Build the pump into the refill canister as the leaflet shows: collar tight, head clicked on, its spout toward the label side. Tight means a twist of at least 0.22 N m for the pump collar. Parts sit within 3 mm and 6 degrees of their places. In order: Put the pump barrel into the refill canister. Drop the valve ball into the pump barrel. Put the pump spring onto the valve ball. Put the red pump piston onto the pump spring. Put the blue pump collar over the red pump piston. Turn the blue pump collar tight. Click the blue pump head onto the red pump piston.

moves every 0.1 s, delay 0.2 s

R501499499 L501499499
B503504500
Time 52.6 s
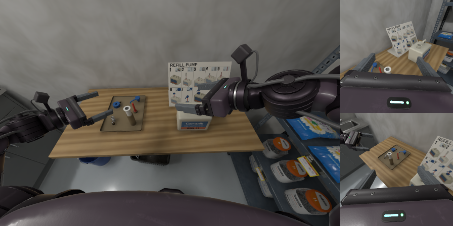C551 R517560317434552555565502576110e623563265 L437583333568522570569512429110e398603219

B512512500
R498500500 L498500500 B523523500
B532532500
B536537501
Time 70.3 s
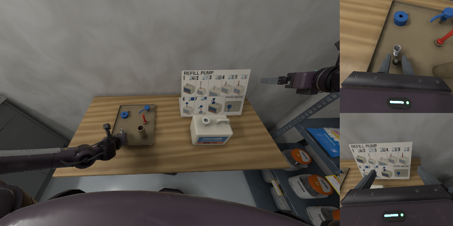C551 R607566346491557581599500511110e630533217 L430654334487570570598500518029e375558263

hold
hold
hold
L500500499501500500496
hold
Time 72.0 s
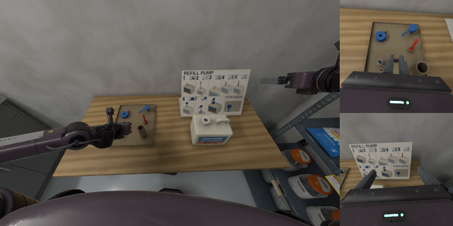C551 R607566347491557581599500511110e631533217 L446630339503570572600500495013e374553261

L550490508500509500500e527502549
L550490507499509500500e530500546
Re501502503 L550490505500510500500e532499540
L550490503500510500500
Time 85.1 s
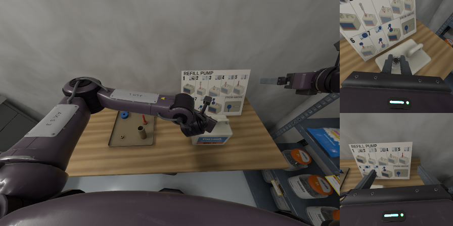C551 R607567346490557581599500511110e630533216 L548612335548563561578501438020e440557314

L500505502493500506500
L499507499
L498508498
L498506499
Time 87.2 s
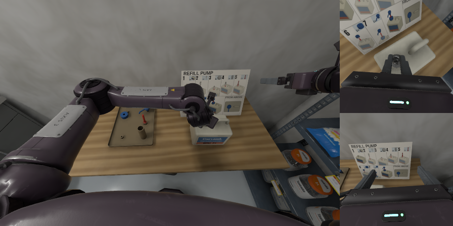C551 R607567346490557581599500511110e630533216 L548617336540576551578501438020e446558314

L498493499500499500500
L496482500500498499500
L486480506501497499500
L470489515501495500500
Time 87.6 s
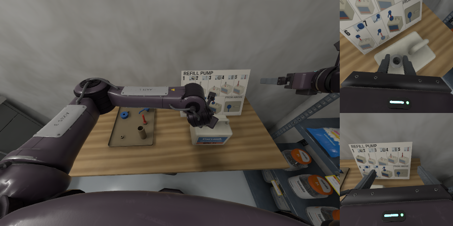C551 R607567346490557581599500511110e630533216 L548616336539576551579501438034e447558314

L458498520501493500500
L453504521501493499500
L452508520501494499500
L451508518502494499500
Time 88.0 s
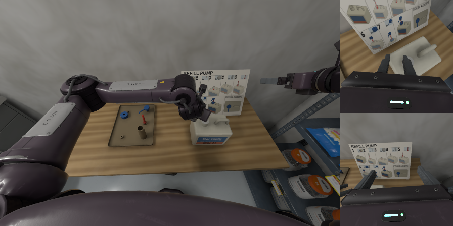C551 R606567346490557581599500511110e629533216 L537611342536575555583501444034e437556314

L450508515502494500500e458500487
L450508512501494500500
L450507510501494499500
L449508509501494499500
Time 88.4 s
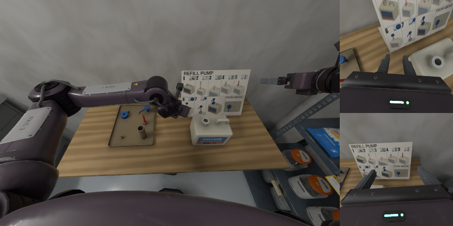C551 R607567346490557581599500511110e630533216 L516614351531574560588501452034e418557309

L448508507501494499500
L447508504501494500500
L448507503501494500500
L448507501501494499500
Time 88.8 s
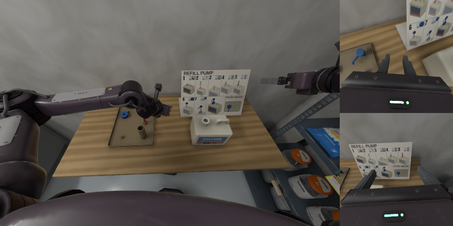C551 R607567346490557581599500511110e630533216 L494618355527573563592500461034e400558299

L450510500502494499500
L453514499502494499500
L464518498501495500500e485498477
L481520498501496500500
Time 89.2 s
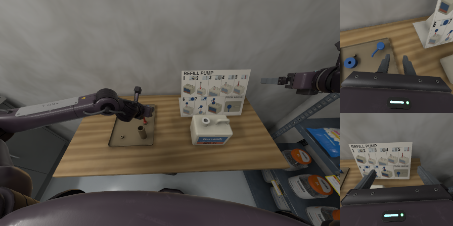C551 R607567346490557581599500511110e630533216 L471622357521571567595500469034e385557283

L493516500
L498508499500499500500
hold
hold
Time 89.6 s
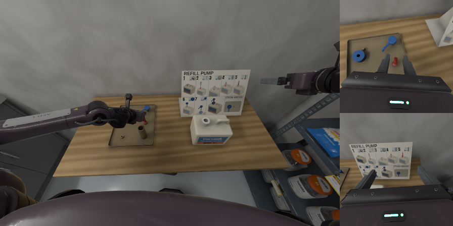C551 R607567346491557581599500511110e630533217 L461630357517570569597500475034e381558277

hold
hold
hold
L501500500
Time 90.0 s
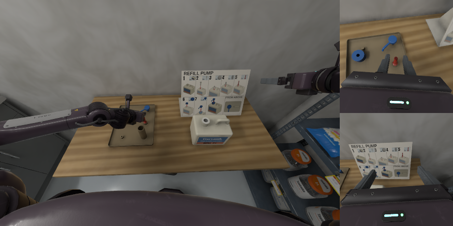C551 R607567346491557581599500511110e630533216 L461630356517570569597500476034e381558277

hold
hold
hold
L500506503500500500493
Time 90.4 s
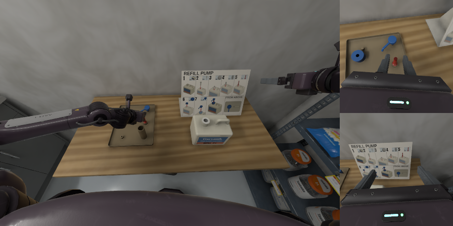C551 R607567346491557581599500511110e630533216 L462631356517570569597500476034e381558277

L501514508
L501517507
L500517504
L499515501
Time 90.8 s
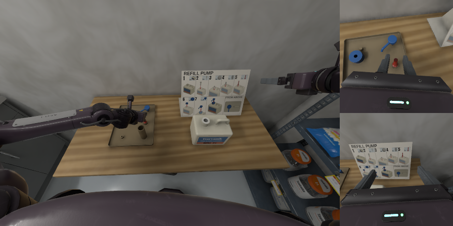C551 R607567346491557581599500511110e630533216 L462635359517571569597501476028e382559279

L499513499
L500508498
hold
L499499500
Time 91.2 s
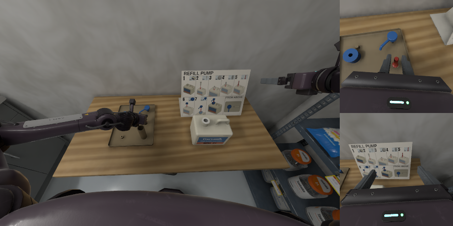C551 R607567346491557581599500511110e630533216 L462641359517571569597500476027e384562280

hold
hold
hold
L499499499500500499481
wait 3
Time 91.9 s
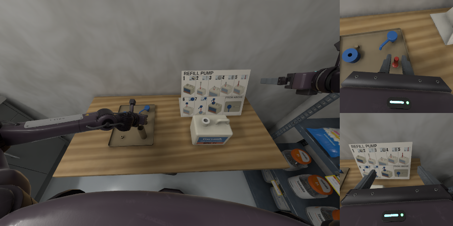C551 R607567346490557581599500511110e630533216 L462641360517570569597500475027e384562280

hold
hold
hold
L499500499500500500496
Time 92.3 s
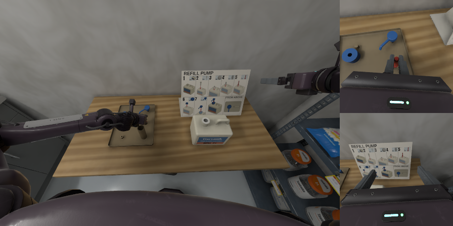C551 R607567346491557581599500511110e630533216 L462641360518570569597500476011e384562280

L500493499501500500504
L500481499501501500500
L509470498501504499500
L524465496503507499500
L537466494504509499500
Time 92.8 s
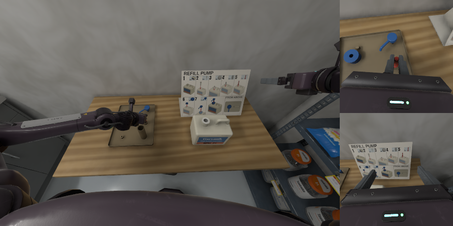C551 R607567346491557581599500511110e630533216 L462638360518570569597500475011e383561279

L545471492503510498500e512496519
L548474491503510498500e516496523
L549474490504509498500
L548474489504509498500
